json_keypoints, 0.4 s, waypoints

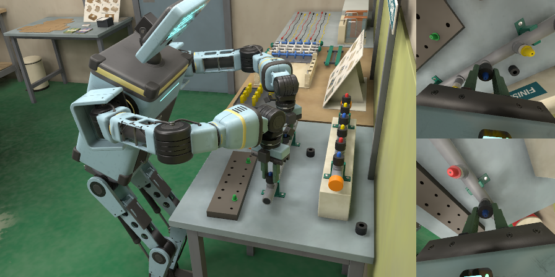R 562 -172 104, 1 0 -100, 93 -37 1, 30. L 564 84 103, 0 0 -100, 71 70 0, 30. Base. Camera 773 -1207 855, -32 81 -49, 94 33 -8
{"right": {"points": [561.0, -171.7, 224.5, 538.7, -163.0, 104.3, 584.8, -181.3, 104.7]}, "left": {"points": [563.7, 84.1, 222.9, 581.6, 101.8, 102.9, 546.0, 66.6, 102.9]}, "base": [0.0, 0.0, 0.000]}

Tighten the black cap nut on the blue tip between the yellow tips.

{"right": {"points": [560.1, -171.3, 224.2, 532.1, -176.2, 103.8, 590.8, -165.8, 104.5]}, "left": {"points": [563.7, 84.1, 223.0, 571.6, 115.7, 103.0, 555.9, 52.6, 103.0]}}
